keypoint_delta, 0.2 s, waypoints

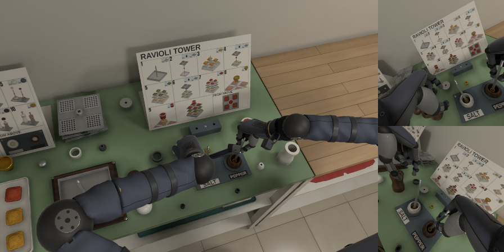R 234 884 465, -16 97 -18, -68 2 73, 0, tips 16 35 124, 17 51 125, 6 45 62, -10 43 56, -22 42 51. L 82 848 409, 18 98 11, 39 2 -92, 19, tips 15 -23 124, 16 -71 126, 7 -44 74, -10 -40 66, -22 -39 59. Base. Camera 1015, 6 85 52, 100 -7 0

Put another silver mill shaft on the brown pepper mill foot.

R500501500500500501500500501t502512496i500495498m500500500r500500500l501500500 L500500500501500497498500505t500500500i500500500m500500500r500500500l500500500
